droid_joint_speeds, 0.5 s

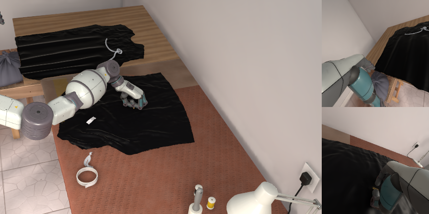R joints 51 73 -11 76 35 -82 81, 625 -907 -1, 2 -4 -100, 2 -100 4, 4, tips 24 41 133, 27 76 135, 9 54 93. L joints 124 22 -77 110 55 -98 81, 720 -90 213, 0 0 -100, -100 0 0, 119, tips 22 14 152, 30 -130 154, 6 -130 154. Torso joints 287. Camera -786 -1382 1289, 74 18 -65, 29 -95 7

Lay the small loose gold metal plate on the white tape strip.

[0.00, 0.00, 0.00, 0.00, 0.00, 0.00, 0.00, 1.00, 0.000, 0.011, 0.001, 0.001, -0.012, 0.000, 0.000, 0.000, 0.000, 0.00, 0.00, 0.00, 0.00, 0.00, 0.00, 0.00, 0.00, 0.000, 0.000, 0.000, 0.000, 0.000, 0.000, 0.000, 0.000, 0.000, 0.000]
